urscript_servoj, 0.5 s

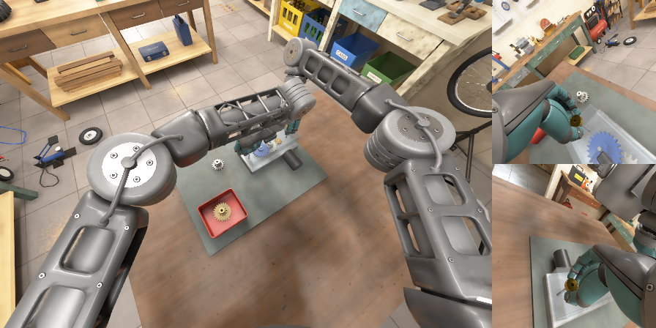R joints 92 19 -102 39 123 -115 -141, 589 -217 109, -1 1 -100, -97 25 2, 21, tips 15 29 125, 24 64 126, 6 65 125, -10 40 66. L joints 98 -14 -106 54 96 -115 162, 515 -61 111, 0 0 -100, 14 -99 0, 21, tips 15 -29 124, 24 -65 126, 7 -65 125, -10 -40 66. Torso joints 374. Base. Head -8 64. Camera 222 -8 597, 44 -6 -90, -13 -99 0
servoj([1.6066, 0.3236, -1.7817, 0.6873, 2.1461, -2.0065, -2.4679]) # right
rq_move(199) # right
set_thumb([0.015, 0.029, 0.125]) # right
set_index([0.024, 0.064, 0.126]) # right
set_middle([0.006, 0.065, 0.125]) # right
set_ring([-0.010, 0.040, 0.066]) # right
servoj([1.7026, -0.2516, -1.8538, 0.9377, 1.6805, -2.0151, 2.8316]) # left
rq_move(200) # left
set_thumb([0.015, -0.029, 0.124]) # left
set_index([0.024, -0.065, 0.126]) # left
set_middle([0.007, -0.065, 0.125]) # left
set_ring([-0.010, -0.040, 0.066]) # left
set_torso([0.374])
set_base([0.000, 0.000, 0.0000])
set_head([-0.1346, 1.1124])

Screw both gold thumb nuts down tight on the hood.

servoj([1.6912, 0.2636, -2.0241, 0.6928, 2.2324, -2.0002, -2.6955]) # right
rq_move(252) # right
set_thumb([0.017, 0.046, 0.119]) # right
set_index([0.022, 0.056, 0.123]) # right
set_middle([0.006, 0.056, 0.122]) # right
set_ring([-0.010, 0.040, 0.062]) # right
servoj([1.7414, -0.3154, -1.9828, 0.8054, 1.8995, -1.9949, 2.9460]) # left
rq_move(249) # left
set_thumb([0.017, -0.045, 0.120]) # left
set_index([0.023, -0.056, 0.123]) # left
set_middle([0.006, -0.059, 0.123]) # left
set_ring([-0.010, -0.040, 0.063]) # left
